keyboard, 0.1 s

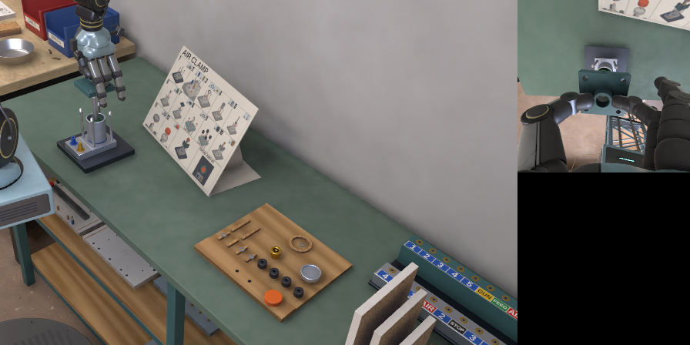R -385 937 1573, -4 100 4, 68 6 -73, 25, tips 0 -27 157, 30 94 176, 0 22 160, -30 95 176. Camera 1187, 6 61 79, 100 -10 0

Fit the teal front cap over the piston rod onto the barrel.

> a1 f5 x15
